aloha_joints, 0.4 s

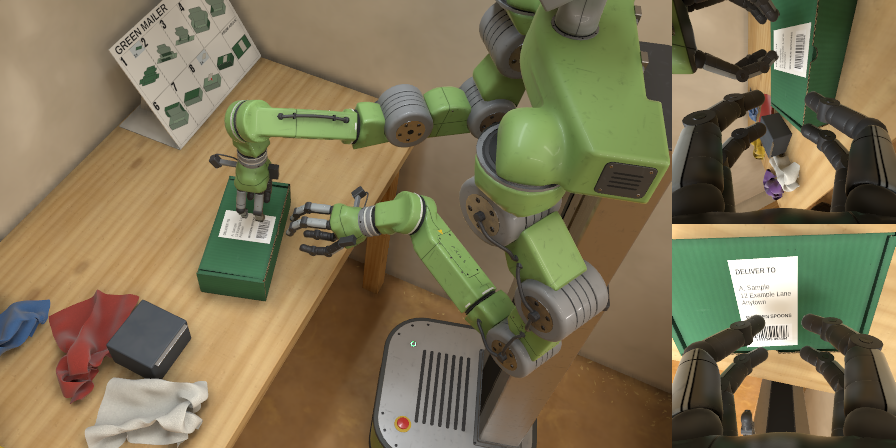R joints -22 8 70 25 45 -128 155, 554 -10 949, 3 0 -100, 3 -100 0, 34, tips 19 -25 147, 18 25 147, -18 25 147, -18 -25 147. L joints -44 -56 51 108 -25 -69 72, 437 62 974, 87 -2 -49, -49 -3 -87, 38, tips 18 27 146, 18 -27 147, -18 -26 146, -18 27 146. Torso joints 743. Base. Camera 232 900 2113, 10 -61 -79, -98 -19 2
[-0.767, -0.970, 0.886, 1.880, -0.435, -1.205, 1.255, 0.30, 0.018, 0.027, 0.146, 0.018, -0.027, 0.147, -0.018, -0.026, 0.146, -0.018, 0.027, 0.146, -0.383, 0.147, 1.226, 0.431, 0.781, -2.226, 2.713, 0.27, 0.019, -0.025, 0.147, 0.018, 0.025, 0.147, -0.018, 0.025, 0.147, -0.018, -0.025, 0.147, 0.743, 0.000, 0.000, 0.000]

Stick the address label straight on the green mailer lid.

[-0.789, -1.007, 0.899, 1.924, -0.430, -1.240, 1.268, 0.40, 0.018, 0.036, 0.146, 0.018, -0.036, 0.147, -0.018, -0.035, 0.146, -0.018, 0.036, 0.146, -0.314, 0.090, 1.293, 0.482, 0.889, -2.302, 2.710, 0.36, 0.019, -0.033, 0.147, 0.018, 0.033, 0.147, -0.018, 0.033, 0.147, -0.018, -0.033, 0.147, 0.747, 0.000, 0.000, 0.000]
